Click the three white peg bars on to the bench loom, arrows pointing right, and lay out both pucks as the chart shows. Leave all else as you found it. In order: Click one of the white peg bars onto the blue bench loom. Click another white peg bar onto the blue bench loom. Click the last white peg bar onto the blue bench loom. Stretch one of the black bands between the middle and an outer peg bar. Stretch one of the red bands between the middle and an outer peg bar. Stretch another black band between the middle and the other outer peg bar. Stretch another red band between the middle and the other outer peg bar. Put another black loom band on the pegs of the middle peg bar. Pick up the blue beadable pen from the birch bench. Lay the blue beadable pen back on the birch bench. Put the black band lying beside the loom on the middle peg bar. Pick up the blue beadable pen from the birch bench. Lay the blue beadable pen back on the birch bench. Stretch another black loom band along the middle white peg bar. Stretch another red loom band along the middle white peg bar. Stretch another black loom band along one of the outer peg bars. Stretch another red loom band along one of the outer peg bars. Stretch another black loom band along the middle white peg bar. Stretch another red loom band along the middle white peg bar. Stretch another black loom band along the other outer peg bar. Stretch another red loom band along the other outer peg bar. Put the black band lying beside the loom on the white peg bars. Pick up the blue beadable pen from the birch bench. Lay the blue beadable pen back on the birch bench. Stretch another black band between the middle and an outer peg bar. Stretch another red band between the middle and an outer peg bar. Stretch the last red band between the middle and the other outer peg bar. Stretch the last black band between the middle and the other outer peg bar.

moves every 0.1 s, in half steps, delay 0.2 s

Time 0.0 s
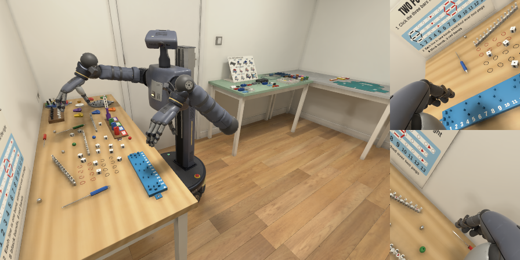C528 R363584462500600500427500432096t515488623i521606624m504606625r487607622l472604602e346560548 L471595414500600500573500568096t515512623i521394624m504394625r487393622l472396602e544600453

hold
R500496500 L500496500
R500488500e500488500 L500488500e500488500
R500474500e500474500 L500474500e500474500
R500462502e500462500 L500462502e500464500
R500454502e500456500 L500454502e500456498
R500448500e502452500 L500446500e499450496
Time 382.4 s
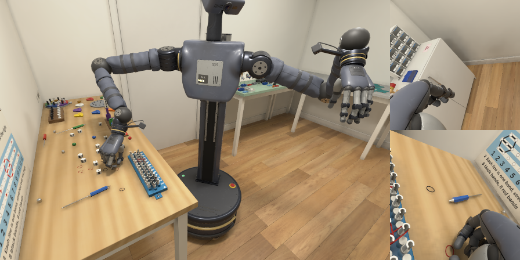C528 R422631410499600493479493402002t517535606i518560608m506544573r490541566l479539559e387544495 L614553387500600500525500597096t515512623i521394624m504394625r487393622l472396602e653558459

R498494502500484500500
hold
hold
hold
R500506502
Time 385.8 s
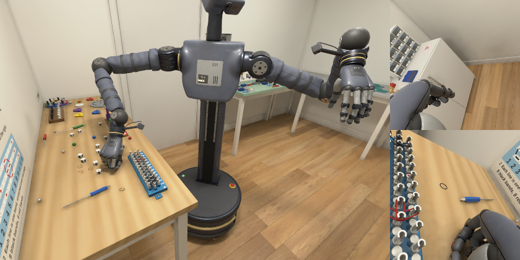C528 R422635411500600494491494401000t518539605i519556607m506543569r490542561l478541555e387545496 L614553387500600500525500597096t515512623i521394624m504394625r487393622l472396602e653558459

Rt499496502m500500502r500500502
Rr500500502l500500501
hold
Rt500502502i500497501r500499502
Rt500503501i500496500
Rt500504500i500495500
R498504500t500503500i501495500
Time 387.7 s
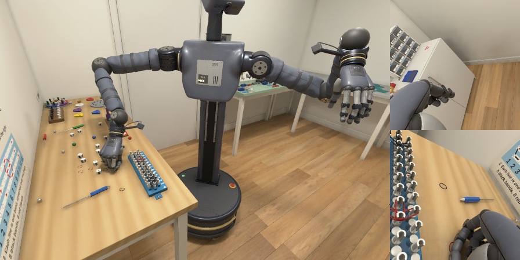C528 R422634411500600493491493401000t518541606i520552607m507544567r490540560l479540554e387545496 L614553387500600500525500597096t515512623i521394624m504394625r487393622l472396602e653558459

R500488500r499501500
R502478500
R504468499i500498499m500500501
R508458499
R514452497l500500501
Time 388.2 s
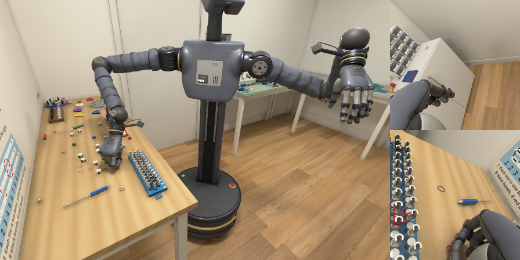C528 R422630411500600494491494401000t518541606i520552608m507544566r490541559l478541553e386543497 L614553387500600500525500597096t515512623i521394624m504394625r487393622l472396602e653558459

R520452496m500500501r500500501
R522460496e499486496
R520470496e501488492
R512484498e501494494
R504496499e501498496
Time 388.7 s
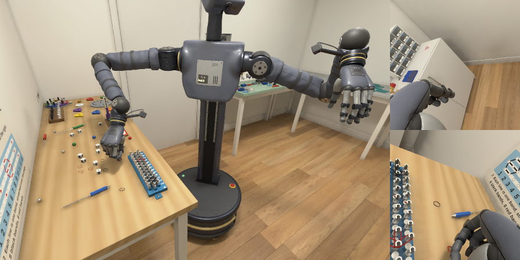C528 R427619410500600493491493401000t518541606i520552608m507544567r490541560l478541554e386540498 L614553387500600500525500597096t515512623i521394624m504394625r487393622l472396602e653558459

hold
hold
hold
R489518496
R478538490
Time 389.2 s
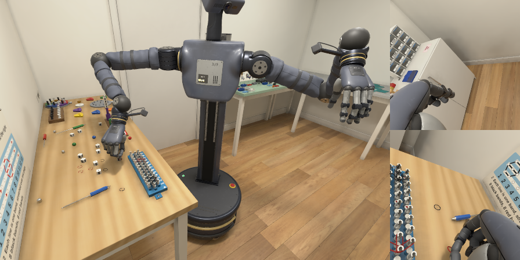C528 R428619410500600494491494401000t518541606i520552608m507544567r490541560l478541554e386539498 L614553387500600500525500597096t515512623i521394624m504394625r487393622l472396602e653558459

R469556487
R470560489
R481546497
R493528507t500502499
R500516510t500500499i500500499m500499502r500500502l501499501
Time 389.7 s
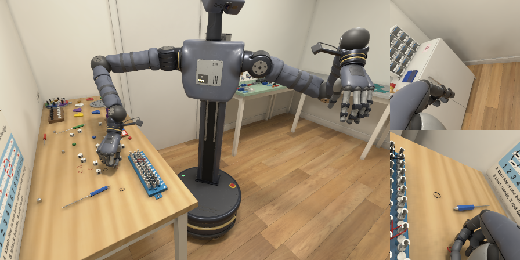C528 R421631408500600494491494401000t518541606i520552608m507544567r490541560l478541554e387544495 L613553387500600500525500597096t515512623i521394624m504394625r487393622l472396602e653558459

R500512510t500498500i499503500m500499505r500499504l500500502
R499506506t500496500i499506500m500500506r500499505l501498503
Rm500500505r500499504l501499503
Rr500500502l501499503
R500496502r500500501
